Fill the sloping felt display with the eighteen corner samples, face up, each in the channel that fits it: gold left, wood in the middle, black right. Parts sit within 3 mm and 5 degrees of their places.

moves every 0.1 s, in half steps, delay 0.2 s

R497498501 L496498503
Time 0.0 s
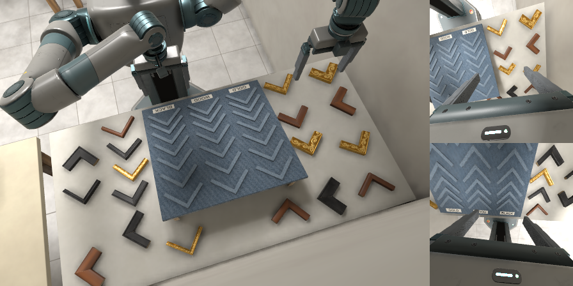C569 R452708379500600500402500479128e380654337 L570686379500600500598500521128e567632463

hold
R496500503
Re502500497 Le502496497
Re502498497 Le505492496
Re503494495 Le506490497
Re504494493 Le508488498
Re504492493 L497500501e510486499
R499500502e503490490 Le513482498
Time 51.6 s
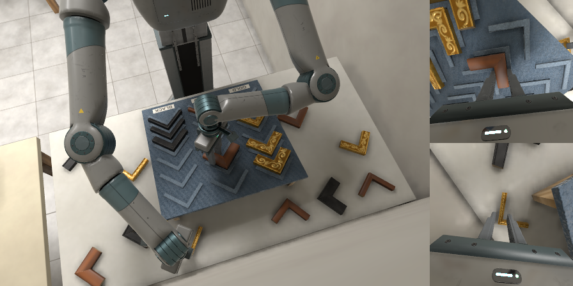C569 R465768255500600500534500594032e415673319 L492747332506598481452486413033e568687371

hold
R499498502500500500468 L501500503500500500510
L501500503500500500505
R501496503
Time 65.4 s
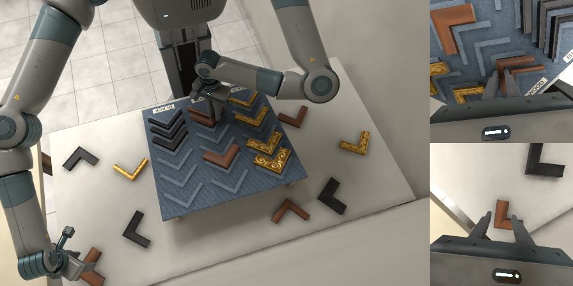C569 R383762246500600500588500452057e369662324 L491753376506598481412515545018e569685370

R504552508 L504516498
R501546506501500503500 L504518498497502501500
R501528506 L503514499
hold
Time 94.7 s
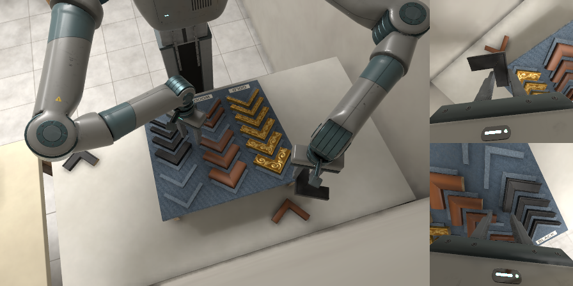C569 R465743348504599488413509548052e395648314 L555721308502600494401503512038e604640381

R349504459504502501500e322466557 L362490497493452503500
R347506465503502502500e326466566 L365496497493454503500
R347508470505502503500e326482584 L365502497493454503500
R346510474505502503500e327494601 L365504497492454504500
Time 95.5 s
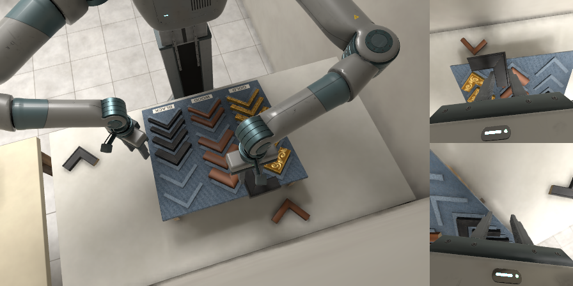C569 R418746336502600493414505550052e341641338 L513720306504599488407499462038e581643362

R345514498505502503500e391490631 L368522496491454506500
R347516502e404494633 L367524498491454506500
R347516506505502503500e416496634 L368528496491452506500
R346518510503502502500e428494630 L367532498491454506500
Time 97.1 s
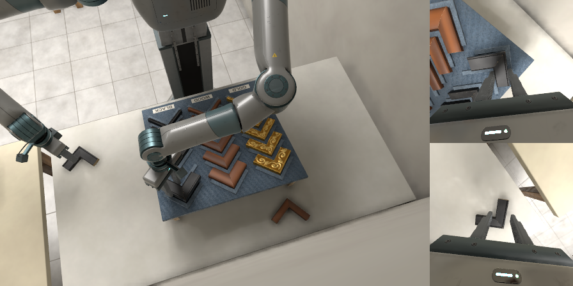C569 R352762339500600500415500553052e308638387 L457740303506598480452485413038e531662350

hold
hold
hold
R506498502 L505498503
R508498503 L507498504
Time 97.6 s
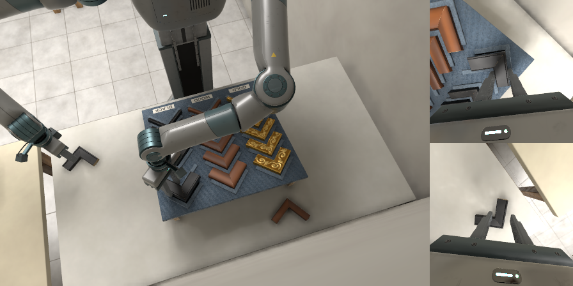C569 R351762339500600500415500553052e308638387 L457740303506598480452485413038e531662350

hold
L505498503
R503496502
hold
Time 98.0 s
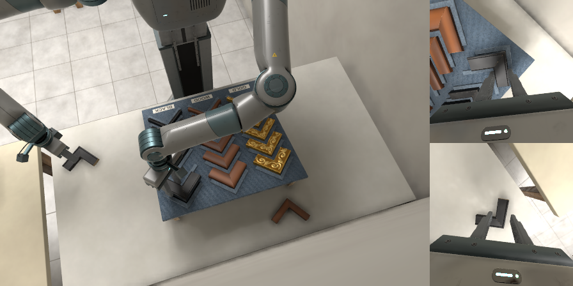C569 R352762339500600500415500553052e308638386 L458741303506598480452485413038e531662350

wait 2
R500520500 L502502501502500501500
R497542498 L500508500502500504500
R497552498 L499514497
R497548501 L501516496e492508502
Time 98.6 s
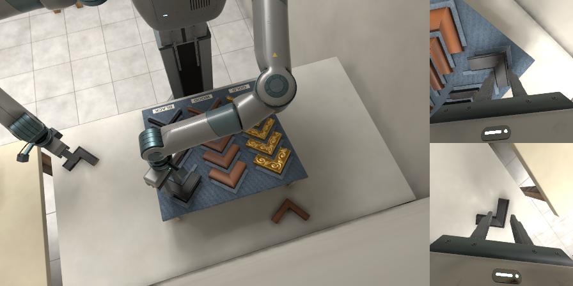C569 R352763339500600500415500553052e309639384 L458741303506598480452485413038e531662350

R501530503 L501512498e493502500
hold
hold
R502498501500500500460 L502498504500500500510
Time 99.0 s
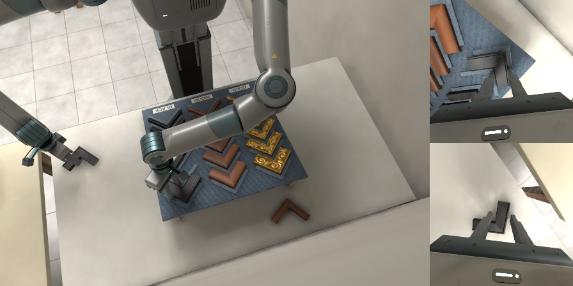C569 R351770338500600500415500553052e311641380 L457743302505598481453486413038e531663350

R502498501500500500460 L502498504500500500505
R502498501500500500460
R502498501500500500490
R502494504500502500490 L501496503
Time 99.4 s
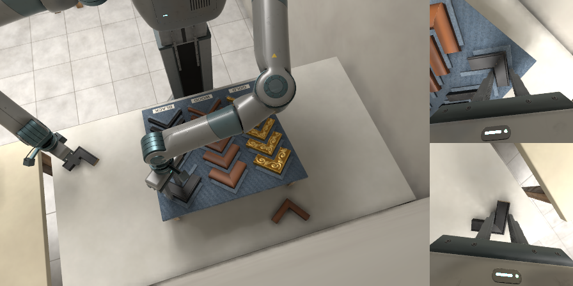C569 R351771338500600500415500553033e311641380 L458743302505598481453485413043e531663350

R503470502500502500490 L501484506
R509440501499506502500 L503468507
R524414499497518501500 L514450507
R543404500497532501500 L531438504502500501500
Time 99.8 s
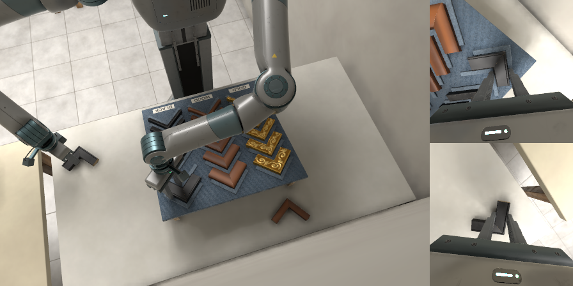C569 R352768338500600500416500553033e310640382 L457742303505598481453485413043e531662350

R560414497498544499500 L553438499503502499500
R568428495498550499500 L573444496504504501500
R570444492497554498500 L585454492504504501500
R570454492497554498500 L592464492506504502500
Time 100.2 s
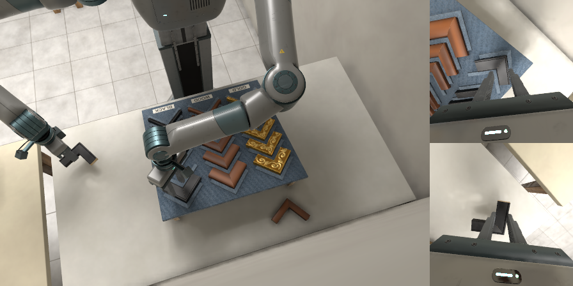C569 R359754338500600499428501569033e308638386 L464733303505598482452486413043e538657350

R571460495497554498500 L595470494
R570466496498554496500 L597476495506504499500
R571468495496554495500 L600480495506504499500
R571472495496552495500 L600484495507504500500
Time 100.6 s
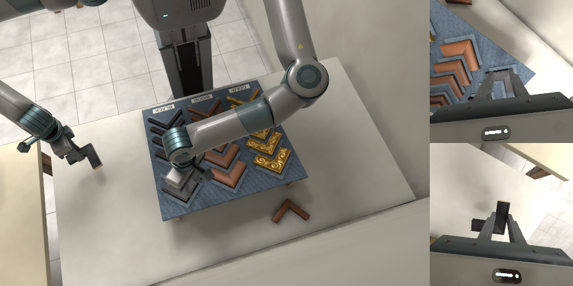C569 R370748336500600497451503587033e310638382 L478728301504599484450488414043e551653351

R571474495496552495500 L601488493506504502500
R571476495498552496500 L601492493504504501500
R571478495498554496500 L601494493504504501500
R571480495498554496500 L601496493504504501500
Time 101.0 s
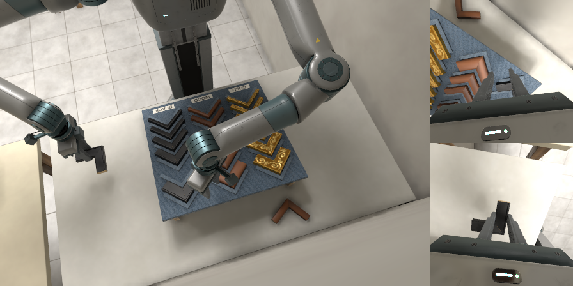C569 R380744335501600495477505597033e313639375 L493726300503599488448491415043e563652355

R572482493496554495500 L599498492504504501500
R571484495496554495500e538508436 L599502492504506501500
R571484495496554495500 L601506493504506501500
R571484495497554493500 L601508493504504501500
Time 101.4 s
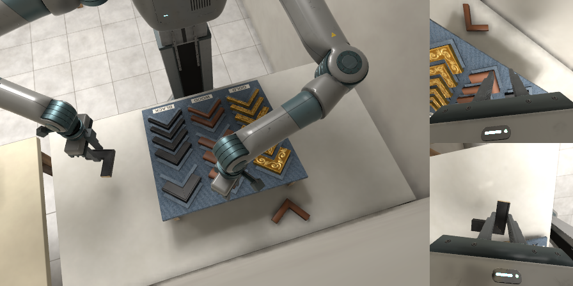C569 R391741334502600493506507600033e317641366 L508726298502599490446493416043e573651359

R571486495497552493500 L600510495506504502500
R571486495497552493500 L598512493506504502500
R571488495497552493500 L598516493504504501500
R569488493497554493500 L598520493504504501500
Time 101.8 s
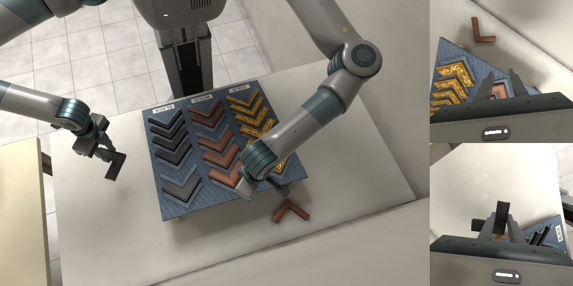C569 R402739332503600491534507594033e323643357 L524728296501600493444495417043e581651363

R571490495497554493500 L597524495504504501500
R571490495497554493500e556516438 L597528495504504501500
R571490495497554493500 L595532494504504501500e522508517
R572490493498554492500 L594536493504504501500
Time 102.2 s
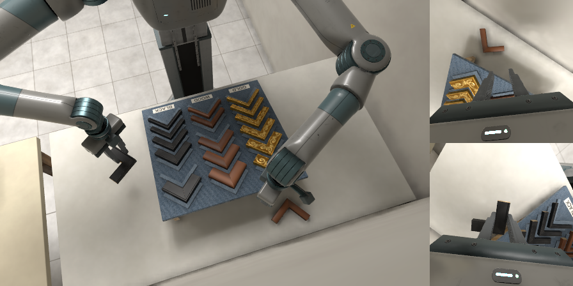C569 R413738331503599489559507580033e330646349 L538732295501600496442497418043e586653368

R571492495498554492500 L590542495504504501500
R571494495498552492500 L585548495503504499500
R571494495498552492500 L580558496503504499500
R571494495498552492500 L573564496
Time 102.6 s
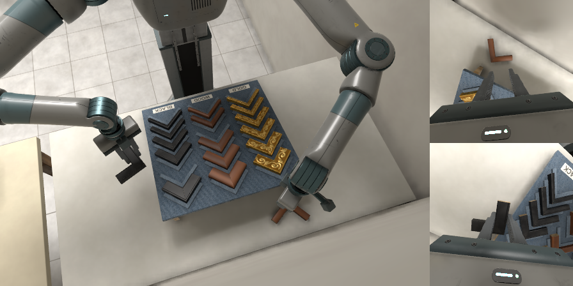C569 R423737330504599488580504560033e339649340 L552738294500600498440499420043e590654370

R571494495498554492500 L562574498503502499500
R571496495498554492500e566524455 L549578499
R569496493497554491500 L533580501
R571498495497552491500 L521574502
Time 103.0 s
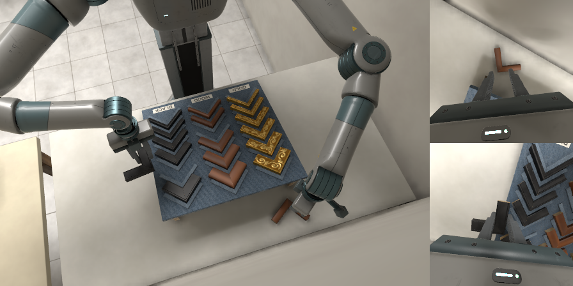C569 R434737328504599486594501535033e349653333 L563749293500600500439500420043e589660371

R569498493498552489500 L511562502
R571498495499552490500 L503546502
R569500493499552490500 L501528503
R570500496499552490500e571530473
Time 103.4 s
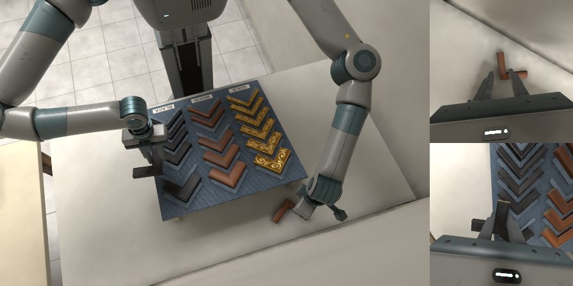C569 R445737327505599484600496507033e358657328 L565760292500600500439500421043e586666371

R570504496498552489500e572530476
R571504495498554489500
R571508495498554489500
R567514494498550489500
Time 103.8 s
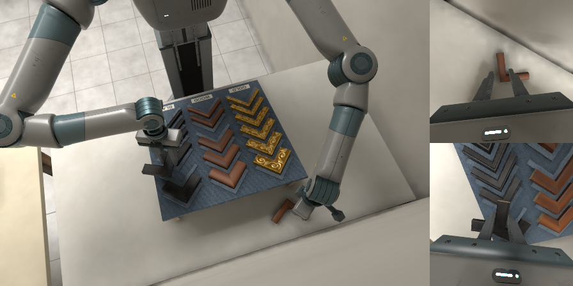C569 R456737326505598482597491479033e369662324 L565762292500600500439500421043e585667371

R552528494498538492500
R533540493499526494500
R518536495
hold
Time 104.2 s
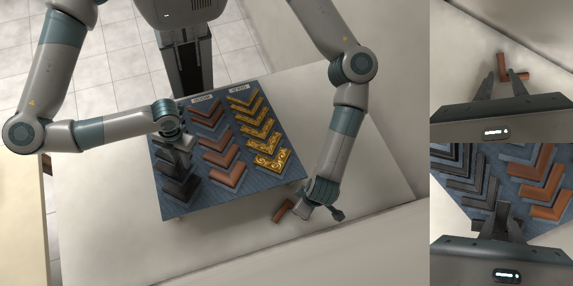C569 R465741324505598480589486457033e378669323 L565762292500600500439500421043e585667371

hold
hold
hold
hold
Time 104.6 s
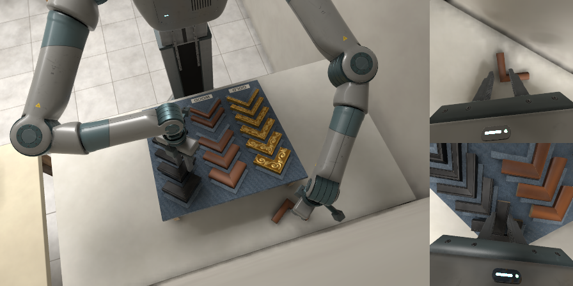C569 R466744324506598480588486455033e379671323 L565762292500600500439500420043e585667371

hold
R496500502 L498498503
L496498502
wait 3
R499498502
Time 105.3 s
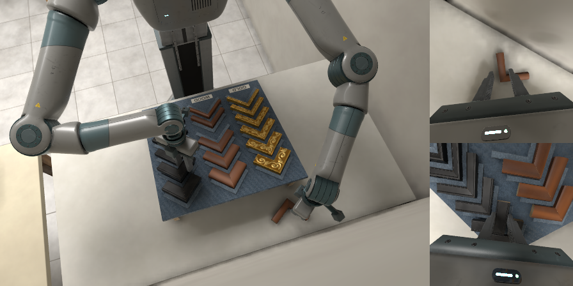C569 R465744324506598480588486455033e378671324 L565762292500600500439500421043e585667371

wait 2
R501504503 L499520502500504500500
R501510503501500498500 L497540501501506503500
R502516501 L497552501
R503518499 L499548502
L499530502
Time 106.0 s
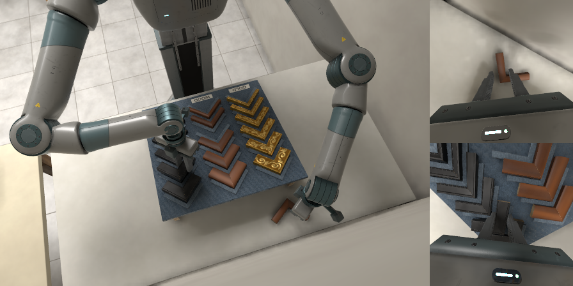C569 R465745324506598480588486455033e378672324 L565765292500600500438500422043e583669370

hold
hold
R499500502500500500510 L501498503498502499460
R499498502500500500505 L499498502498500499460
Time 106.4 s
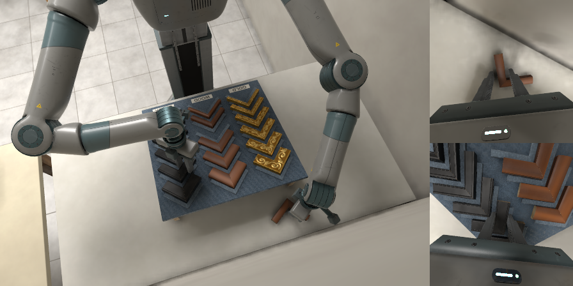C569 R466747323506598481588485455033e378673324 L565771292499600501437500422043e581672370

L499498502500500500465
R499498502 L499498502500500500500
R499496502 L499492502
R499484504e504488493 L498468503
